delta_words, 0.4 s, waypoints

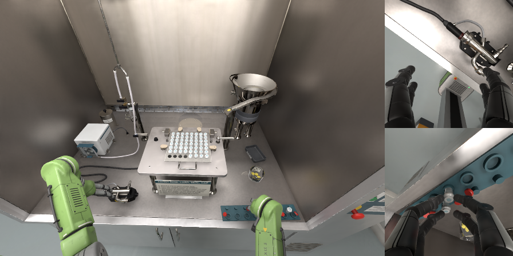R 322 780 295, 26 91 34, -80 1 60, 17, tips 18 -16 147, 18 17 147, -18 16 147, -18 -17 147. L -433 687 290, 0 100 0, 82 0 57, 126, tips 18 74 147, 18 -74 147, -18 -74 147, -18 74 147. Base. Head 0 41. Camera 830, 0 66 75, 100 0 0

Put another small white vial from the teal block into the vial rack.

R right 0 close 16t500505497i500493497m500493498r500507498 L right 0 B500500500
